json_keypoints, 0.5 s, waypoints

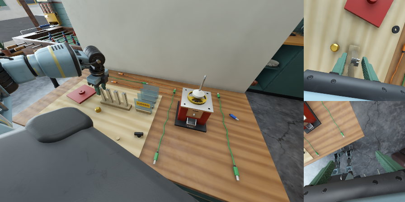R 378 -281 405, -1 1 -100, 0 -100 -1, 110. L 418 555 110, -5 20 -98, 97 25 0, 40. Base. Head 32 45. Camera 154 43 521, 60 37 -71, 53 -85 0
{"right": {"points": [379.4, -281.3, 525.4, 378.1, -215.6, 405.8, 378.6, -345.6, 405.1]}, "left": {"points": [424.1, 531.4, 227.5, 447.1, 562.7, 110.0, 388.8, 547.9, 110.1]}, "base": [0.0, 0.0, 0.000], "head": [0.560, 0.789]}

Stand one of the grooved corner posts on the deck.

{"right": {"points": [379.4, -281.3, 525.4, 378.1, -215.6, 405.8, 378.6, -345.6, 405.0]}, "left": {"points": [423.9, 531.5, 227.6, 427.6, 557.9, 110.1, 408.0, 552.9, 110.1]}, "base": [0.1, 0.0, 0.000]}
